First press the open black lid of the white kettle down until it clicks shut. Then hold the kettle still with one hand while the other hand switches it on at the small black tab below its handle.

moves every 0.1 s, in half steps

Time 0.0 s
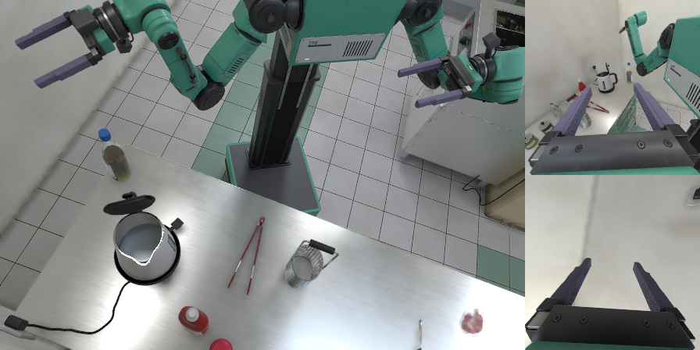C562 R414641371416524451553513416080e488695412 L602653387405519475475505597080e658697449

R501498503500500500460 L501498503500500500460
R502498504498496499460 L491502492500500500460
R507498504498488496460 L477506476500502500460
R514498500497480493460 L463510462502504501460
R524496492498474492468 L449514450503504499460
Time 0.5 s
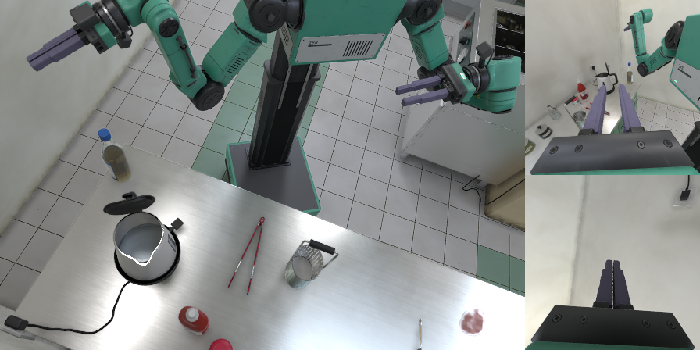C562 R416641371423526442562510422000e488694411 L596655381404519477478504597008e658696445

R534492484502470489500 L444516447
R542490475503470488500 L444514450502502501500
R551486469504470486500 L445512456
R557484463507470485500 L448512459
R560482458509470487500 L450510463500498500500
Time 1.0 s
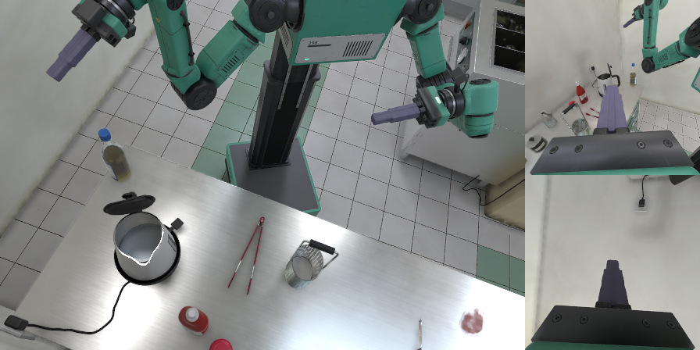C562 R429638362446537425582504443000e483687406 L580659368404519479480503598000e653695432

R565482451510470488500 L452510467
R566482449510472488500e477462488 L455508471502498501500
R564480448510474488500e467464507 L458508476
R556482457509478489500e466468516 L467506481501498498500
R543488470506482490500e476474511 L476502489
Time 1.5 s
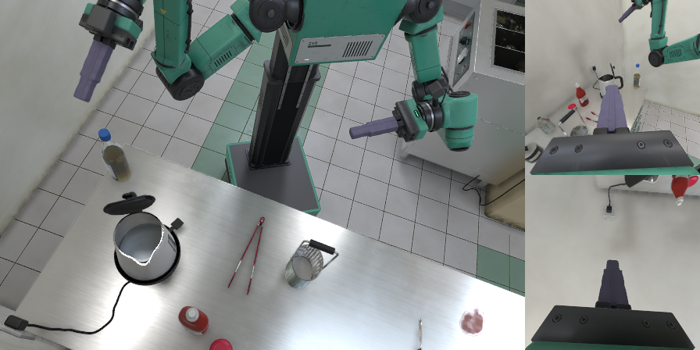C562 R444634348468550419593500463000e476677405 L569661360404520479479502598000e647695425

R527492484e488484504 L488500497
R512494496499496497500 L497500501
R504496500500498500500
hold
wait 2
L502498504
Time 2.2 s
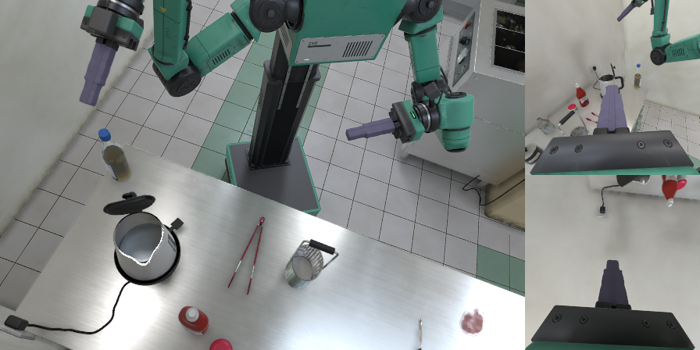C562 R446634346472551419594498466000e474675406 L568662359404520478478502598000e646695424

R504496505 L504496505
hold
hold
hold
hold
R501500503 L502502504
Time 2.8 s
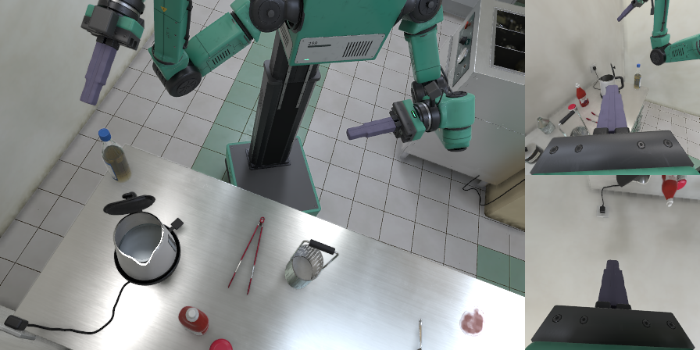C562 R447633347472551419594498466000e474675406 L568661360404520478478502598000e647695424

R501506503e500510504 L502508504e493512503
R502514504e498518503 L502516504e493522500
R502524504e499528502 L501524503e497528498
R502532504e500536500 L501532503e501534498
R503540502e500542500 L501540503e500540500
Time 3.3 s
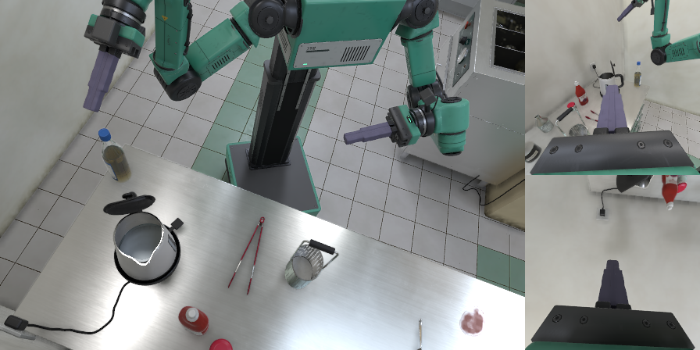C562 R447639347472551419594498466000e474681406 L568667360404520478478502598000e646701424

R503546502e503548499 L502548504e500546504
R501548503e504552500 L502550504e498546506
R500542504e502546501 L502544504e499542502
R501538506e500540500 L501538503e500540500
R502538504e500540500 L501538503e500540500
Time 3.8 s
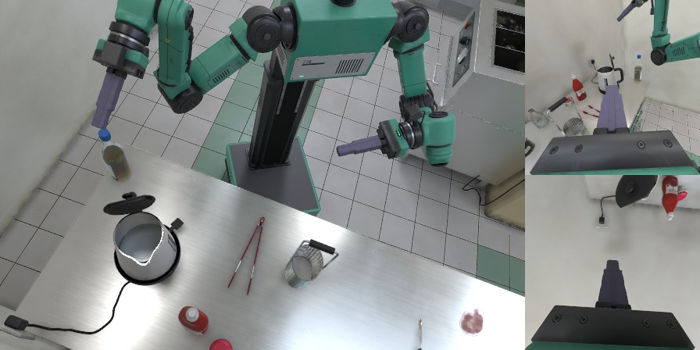C562 R446652347472551419594498467000e475694406 L568680360404520478478502598000e646713425

R503536502e500538500 L503536502e501540498
R503536502e500540500 L503538502e501540498
R501538503e500542500 L502540501e500542500
R501538503e500542500 L501538503e498542499
R502540504e500542500 L501540503e500542500
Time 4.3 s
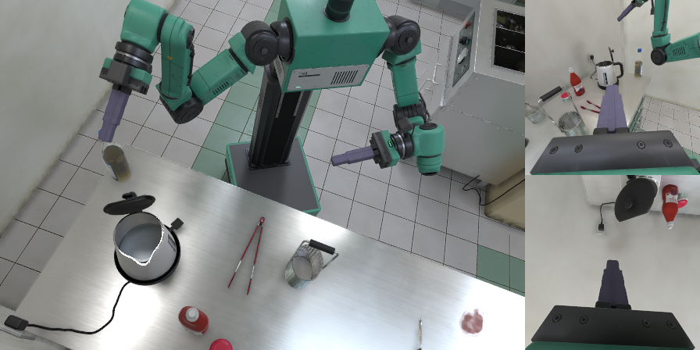C562 R447663347472551419594498466000e475705406 L568691360404520478478502598000e646724425

R502538504e499542502 L502538504e500540500
R502536504e499540502 L502536504e500540500
R501538503e500540500 L501538503e500540500
R501538503e500540500 L501538503e500540500
R501536503e500538500 L502536501e500540500
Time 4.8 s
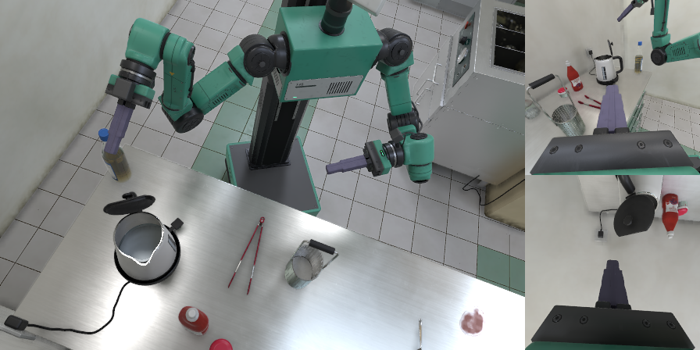C562 R446675347472551419594498466000e475716406 L568702360404520478478502598000e646735425

R502536504e500540500 L503538502e500540500
R503536502e498538499 L502538504e500540500
R503536502e500540500 L501538503e500540500
R501536503e500540500 L501536503e500538500
R501536503e500540500 L501536503e500538500
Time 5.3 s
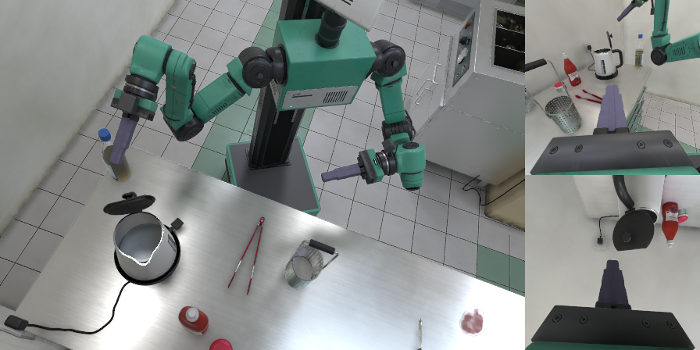C562 R447684347472551419594498466000e475727406 L568712360404520478478502598000e646746425

R502538504e500540500 L502538501e500540500
R502536504e500540500 L503538502e500540500
R502534501e498538499 L502536504e500540500
R502538501e500540500 L501538503e500540500
R502538504e500540500 L501538503e500540500
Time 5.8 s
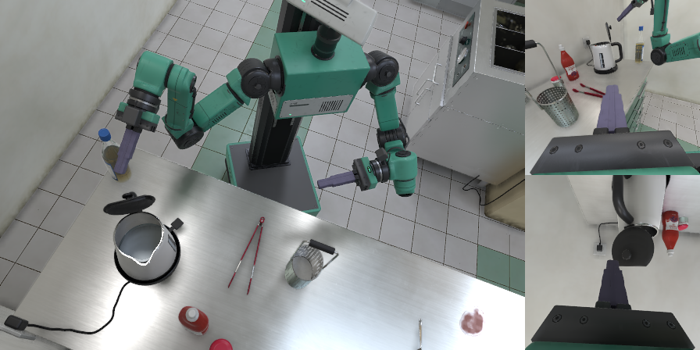C562 R447696347472551419594498466000e475738406 L568724360404520478478502598000e646757425

R502532504e497536501 L502532501e499538497
R501522503e493526500 L502524501e500534493
R501514503e496518500 L501516503e500522496
Re498508499 Le501510498
hold
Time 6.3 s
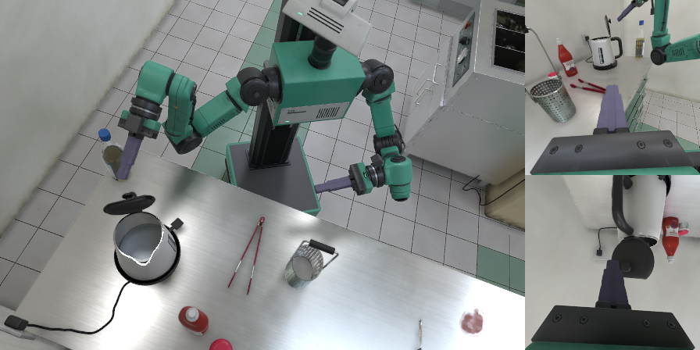C562 R446702347472551419594498466000e474744406 L568730360404520478478502598000e646764424

hold
hold
R509502482e496502510
R515504462e489498517
R516504456e492500512
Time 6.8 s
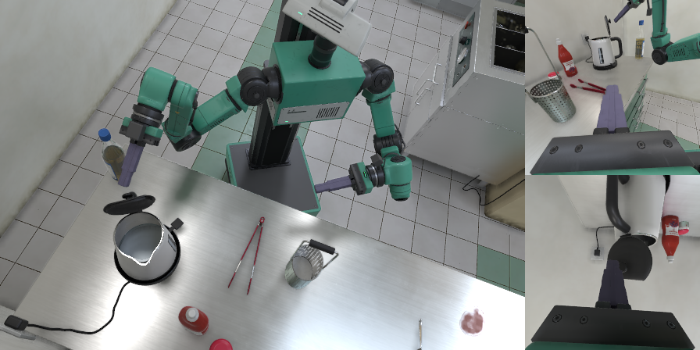C562 R448703341472551419594498466000e473743408 L568730360404520478478502598000e646764424

R516502456e496496502
R517496451e494488498
R517494447e491482499
R519500444
R521508442
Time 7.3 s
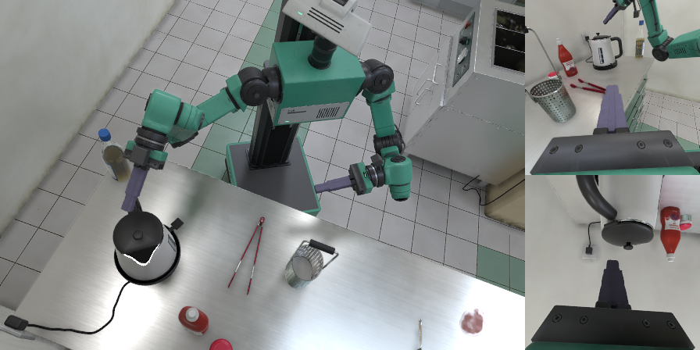C562 R452703328472552419594498466000e470739408 L568730360404520478478502598000e646764424

R522520447
R522530457
R518532469
R513528480
R505526489
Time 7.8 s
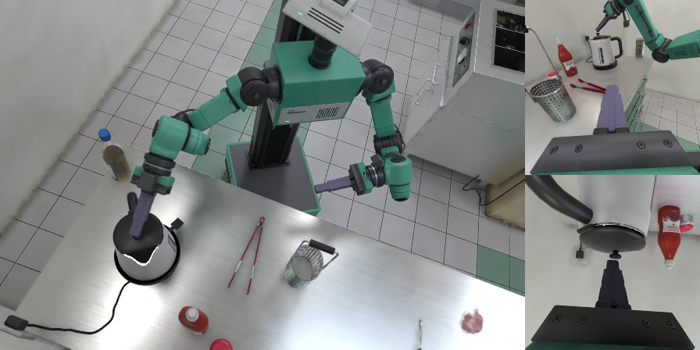C562 R457712316472551419594498466000e472741407 L568730360404520478478502598000e646764424

R500526493
R500530493
R496536491
R494550487
R492562483 L496502495
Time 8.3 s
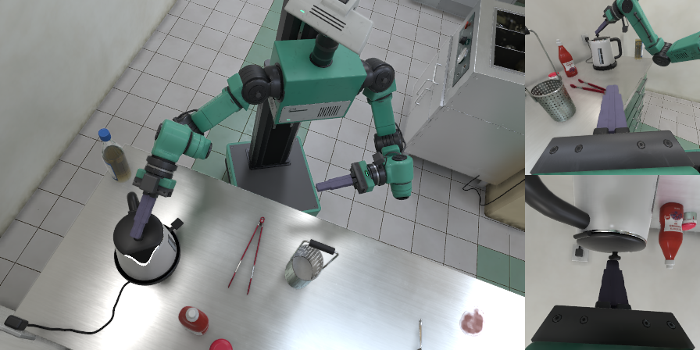C562 R457712316471545416594498466000e473745408 L569729361404520478478502598000e646764424

R490572482
R490580479
R488582478
R491578477
R498554485
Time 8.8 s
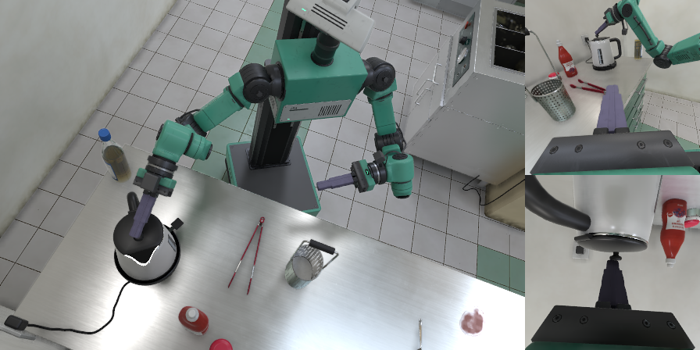C562 R457712316470542414594498466000e475748409 L569729362404519478478502598000e646764424

R488514485501500498510 L490506486
R485514486497500501505
R493514493
hold
hold
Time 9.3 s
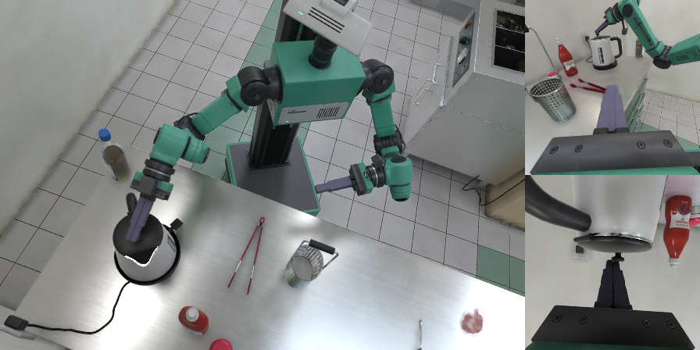C562 R455713314470540413594498466000e475749409 L568730360404520478478502598000e646764424

R500508500
hold
R500504500
hold
R500500504503500499540
